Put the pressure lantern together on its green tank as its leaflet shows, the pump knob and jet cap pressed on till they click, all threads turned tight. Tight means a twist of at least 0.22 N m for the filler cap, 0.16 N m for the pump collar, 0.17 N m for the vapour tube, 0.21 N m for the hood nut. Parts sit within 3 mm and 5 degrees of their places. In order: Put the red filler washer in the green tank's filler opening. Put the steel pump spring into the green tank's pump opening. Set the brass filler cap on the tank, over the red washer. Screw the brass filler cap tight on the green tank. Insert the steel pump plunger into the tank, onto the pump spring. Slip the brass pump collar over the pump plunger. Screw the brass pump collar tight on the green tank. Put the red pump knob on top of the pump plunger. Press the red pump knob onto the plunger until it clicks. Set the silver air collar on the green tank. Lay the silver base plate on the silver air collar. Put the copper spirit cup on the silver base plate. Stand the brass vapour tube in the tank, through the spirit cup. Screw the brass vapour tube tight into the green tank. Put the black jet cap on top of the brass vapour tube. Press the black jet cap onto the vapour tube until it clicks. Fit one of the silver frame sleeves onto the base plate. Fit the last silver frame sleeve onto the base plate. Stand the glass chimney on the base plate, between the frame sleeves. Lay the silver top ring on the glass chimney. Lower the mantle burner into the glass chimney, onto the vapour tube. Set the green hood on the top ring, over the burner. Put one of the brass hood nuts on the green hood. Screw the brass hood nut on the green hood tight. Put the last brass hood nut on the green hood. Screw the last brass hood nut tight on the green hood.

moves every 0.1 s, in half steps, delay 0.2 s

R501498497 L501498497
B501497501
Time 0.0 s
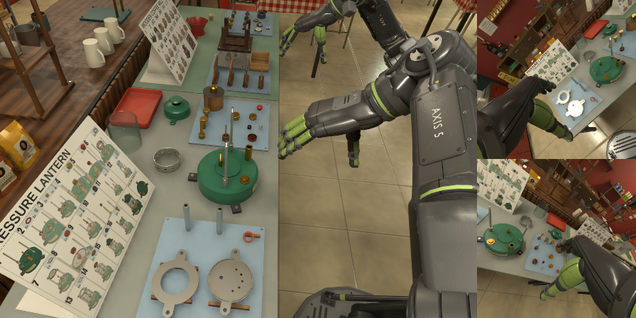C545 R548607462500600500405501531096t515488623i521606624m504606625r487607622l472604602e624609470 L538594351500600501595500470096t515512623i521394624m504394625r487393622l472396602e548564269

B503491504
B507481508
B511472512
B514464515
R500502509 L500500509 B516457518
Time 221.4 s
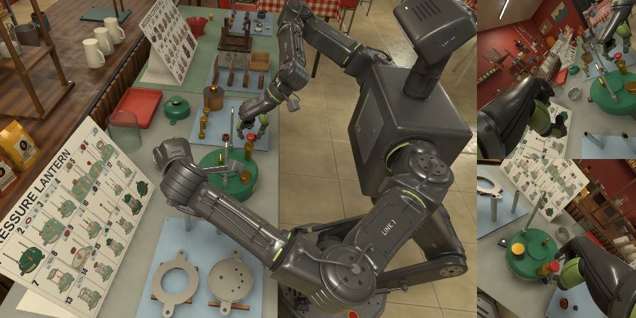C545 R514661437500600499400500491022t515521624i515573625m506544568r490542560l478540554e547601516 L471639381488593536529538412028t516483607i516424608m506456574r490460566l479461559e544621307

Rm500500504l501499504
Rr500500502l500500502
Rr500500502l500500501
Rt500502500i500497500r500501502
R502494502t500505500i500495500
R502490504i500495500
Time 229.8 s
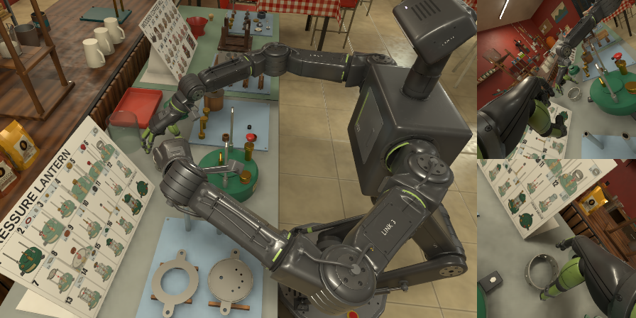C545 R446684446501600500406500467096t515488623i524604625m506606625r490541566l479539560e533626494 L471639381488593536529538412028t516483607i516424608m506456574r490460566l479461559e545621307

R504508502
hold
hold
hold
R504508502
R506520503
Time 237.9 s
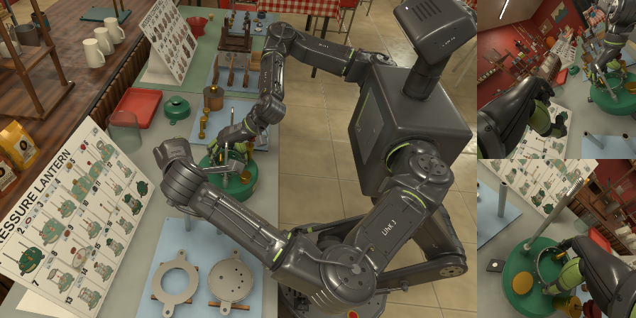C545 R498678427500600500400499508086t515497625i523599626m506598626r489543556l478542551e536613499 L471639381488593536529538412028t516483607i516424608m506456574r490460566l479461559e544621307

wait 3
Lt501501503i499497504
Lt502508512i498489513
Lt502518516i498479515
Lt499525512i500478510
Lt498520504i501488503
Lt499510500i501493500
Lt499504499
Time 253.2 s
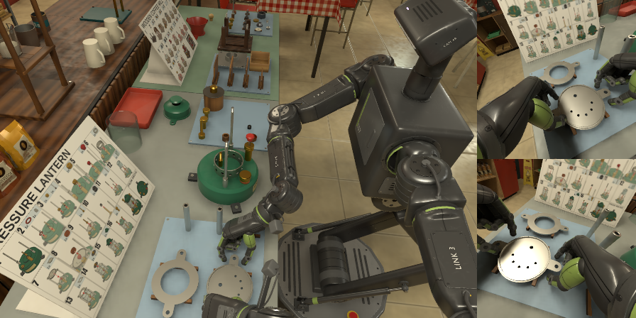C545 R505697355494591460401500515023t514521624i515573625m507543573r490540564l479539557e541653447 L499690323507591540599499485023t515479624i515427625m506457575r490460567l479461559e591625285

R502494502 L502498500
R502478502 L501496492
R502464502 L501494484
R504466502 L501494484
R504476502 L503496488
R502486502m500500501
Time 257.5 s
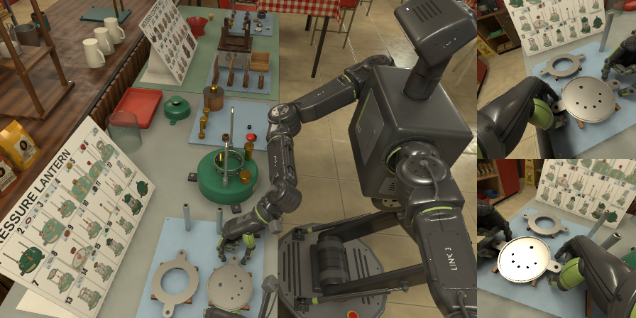C545 R504697355495592460401500514023t514521624i515573625m507544574r490540566l478539559e540653447 L499697318506591540599500486023t515479624i515427625m506457575r490460567l479461559e590626285

R502502502
hold
R502502502
R502502502
R502502502
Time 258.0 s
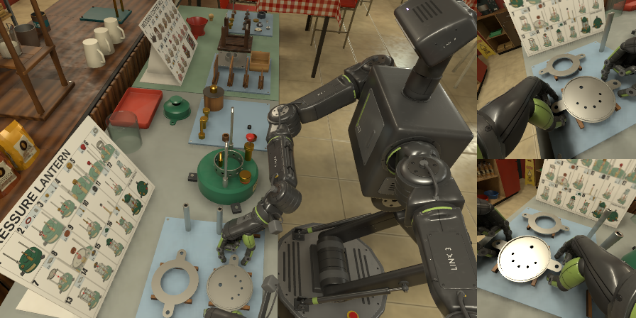C545 R505698355495591460401500514023t514521624i515573625m507544574r490540566l478539559e541653448 L499697318506591540599500486023t515479624i515427625m506457575r490460567l479461559e590626285

hold
R502502502
R502504502t501500501
R502498502
hold
Rt500499500
Rt500499500
Rt500498500
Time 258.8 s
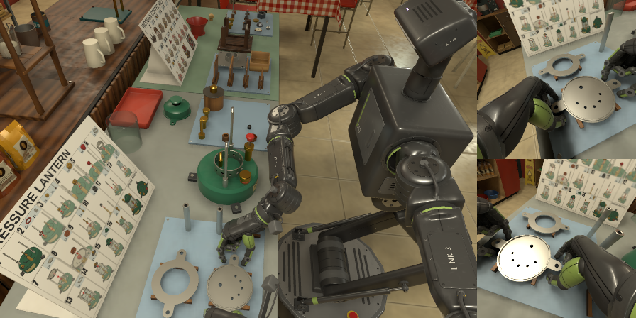C545 R505699355495591460401500514022t515521625i515573625m507544574r490540566l478539559e541654448 L499697318506591540599500486023t515479624i515427625m506457575r490460567l479461559e590626285

hold
R500498502 L502496502
R500494502 L502492502
R500490502500498502500t499499500 L504488502
R502490502
Rt500501500
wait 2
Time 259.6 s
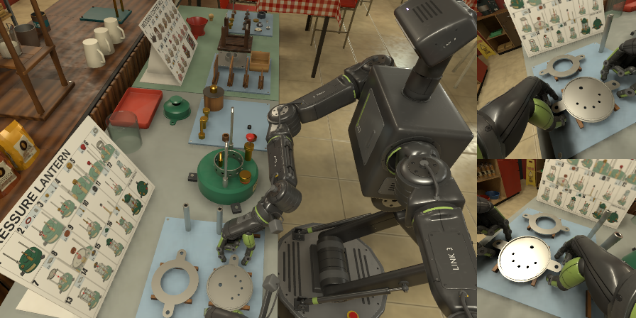C545 R505697355495591460401500513024t515520625i515573625m507544574r490540566l478539559e540653448 L500696318506591540599500486023t515479624i515427625m506457575r490460567l479461559e590625285

Rt500507500i500494501 Lt500493500i500508500
Rt500512500i500489501 Lt500488500i501512500
Rt500512500i500488500 Lt500488500i501513500
Rt500503499i500496499 Lt500498499i500504499m500500499r500500499
Rt500507498i501492498m500500498r500500499l501500499 Lt501494498i501507498m500500498r500500498l500500499
Rt501512496i502487496m500500497r500500497l501500497 Lt501488496i502512496m500500497r500500497l500500497
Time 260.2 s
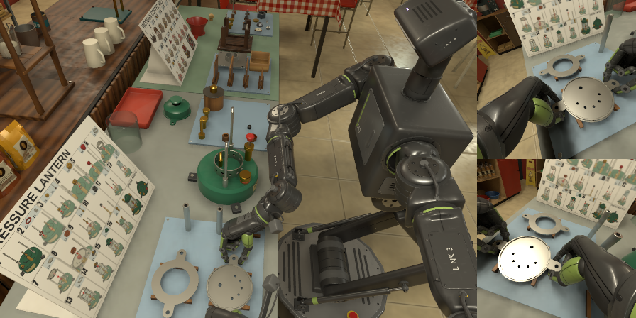C545 R504697355494591460401500513009t515530625i515564626m507544574r490540566l478539559e540653448 L500696318506591540599500486009t515470625i515436626m506457575r490460566l479461559e590625285

Rt501515496i502486496m500500497 Lt501486496i502513496m500500497r500500497l501500497
Ri502486496m500500497r500500497l501500497 Lt501485496i502513496m500500497r500500497
Rm500500497r500500497 Lm500500497r500500497l501499497
Rm500500497r500500497l500500498 Lm500500497r500500497
Rm500500497r500500497l500500498 Lm500500497r500500497l500500498
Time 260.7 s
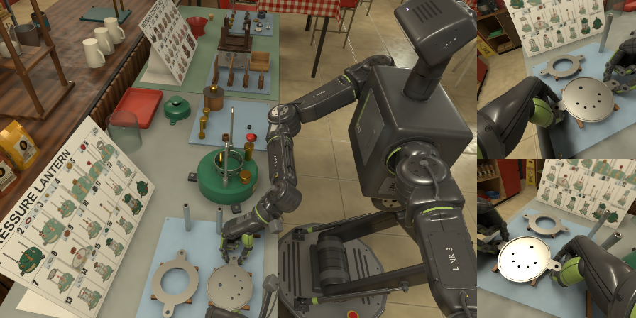C545 R504698355494591460401500513008t515531624i515562625m507544571r490540563l479539556e540653448 L500696318506591540599500486008t515470624i515438625m506456571r490460563l479461556e590625285

R502496502 L500494502m500500497r500500497l500500498
R502492502m500500497r500501497l500501498 L500490502
R502486502 L502484502m500500497r500499498l500499498
R502478502m500500497 L502478502
R502474502 L502474502
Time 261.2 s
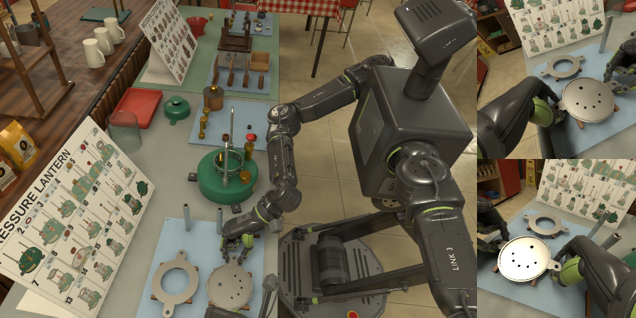C545 R504697355494591460401500513008t515531624i515562626m507544566r490540558l479540553e540653448 L500695318506591540599500486008t515469624i516438625m507456566r491460558l479460553e590625285

R502472502m500501498r499501499l500501499 L502472502m500499498r499499499l500499499
R502468502 L502468502
R502462502 L500462502
R502456504r500502499e492474497 L500456502t501487496i502514495r500498499
R502450504e488460497 L502450502
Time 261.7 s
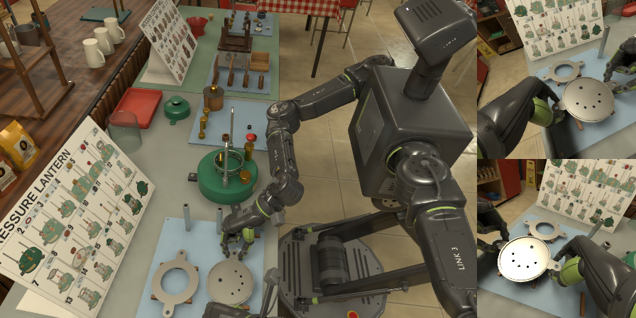C545 R504690355494591460401500513008t515531624i515562626m507545563r490541557l478541551e539651448 L500688318506591540599500486008t515469624i516438625m507455563r490459557l478459551e592624285

R502444502e486446497 L502444502
R502440502e486436497 L502438502
R502438504e488436497 L502436504
R503438508e490434499 L502436506
R505438512e492438503 L503436508
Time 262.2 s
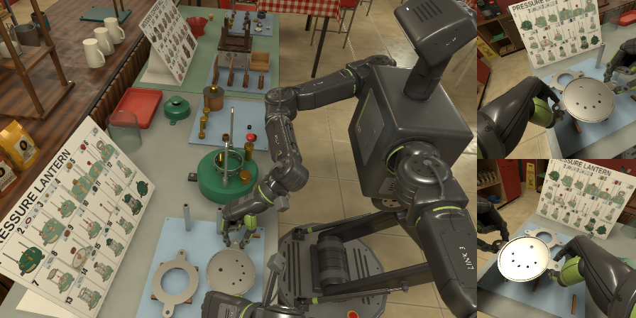C545 R504675355494591460401499513008t515531624i515562626m507545563r490543556l478541551e536639448 L500674318505591540599500486008t515470624i515438625m507455563r490457556l478459551e595623284

R505436514e493436507 L503436512
R506440518e497440510 L504440518e500500500
R506444528e496440522 L506444526500498500500
R509448537e496442528 L509446533
R510450541e499442536 L510450541
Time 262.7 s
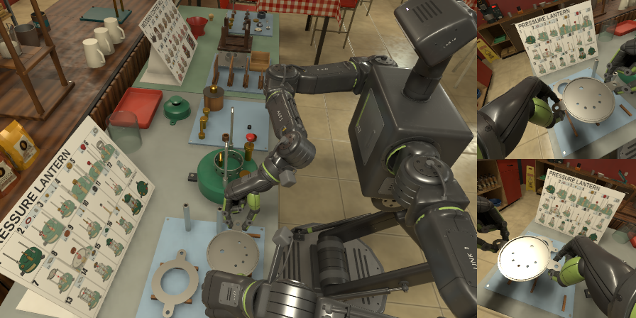C545 R505659358494591460401500513008t515531624i515562626m507545563r490543556l478541551e533622451 L500657321505591541599500486008t515470624i515438625m507455563r490457556l478459551e595622284

R510456545e501448536 L510456543
R510464551e499464540 L512462549
R513472557e500468548 L513470555
R513474559e504462552 L511476557
R511478559e505470554 L511478557
